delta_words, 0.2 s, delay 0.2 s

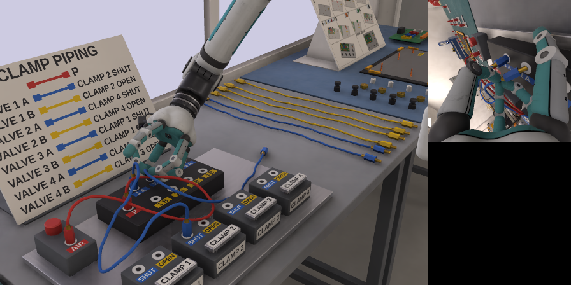R -132 473 806, -42 56 -71, 91 31 -28, 2, tips 0 -10 133, 89 -29 145, 7 7 133, -4 5 132, -89 -29 145. Base. Camera 558, 0 45 89, 100 1 0

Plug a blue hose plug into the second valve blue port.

R up 5 away 12 tipaway 0 close 2t500508493i500500500m495495495r504494495l500500500 B500500500
